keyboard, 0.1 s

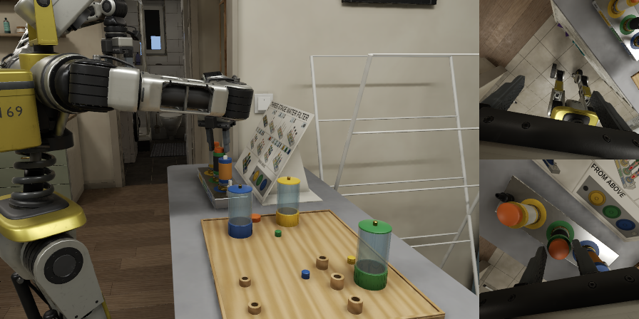R -66 270 1192, 7 99 12, 89 0 -45, 44. L -380 53 1236, 0 100 0, 71 0 -70, 110. Base. Camera 414, 0 25 97, 100 0 0

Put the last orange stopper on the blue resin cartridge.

R> r4
